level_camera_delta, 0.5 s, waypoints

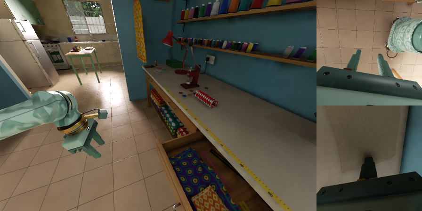R 816 430 322, 43 86 27, 74 -51 45, 0. L -224 362 233, 21 98 4, 17 1 -98, 44. Base. Head -10 35. Camera 588, 0 57 82, 100 0 0

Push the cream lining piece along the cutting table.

R475506486497518505500 L500500500 B500500500 E499500
